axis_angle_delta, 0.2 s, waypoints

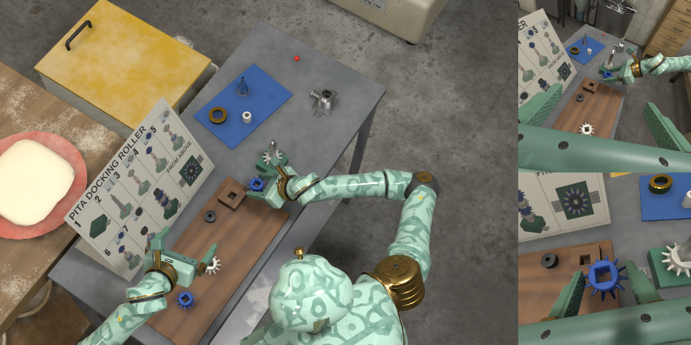R 537 -153 94, 65 35 -68, 47 -88 0, 55. L 395 118 355, 50 -71 -50, -80 -60 5, 110. Base. Camera -189 287 1910, 37 -23 -90, -53 -85 0

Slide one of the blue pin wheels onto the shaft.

right position: 1.5 -2.2 4.3; rotation: 0.00 0.03 -1.00 1.0; gripper: 4.3
left position: 0.0 0.0 0.0
base: 0.0 0.0 0.0
